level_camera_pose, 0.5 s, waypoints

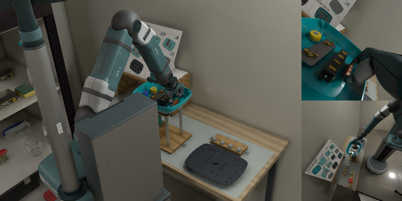R 48 942 1437, -7 100 5, 66 1 75, 25, tips 16 19 124, 16 71 125, 7 45 62. Base. Camera 1194, -4 54 84, 100 7 0
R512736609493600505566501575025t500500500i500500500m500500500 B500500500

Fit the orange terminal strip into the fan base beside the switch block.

R512736609493600505566500575010t502527493i503475492
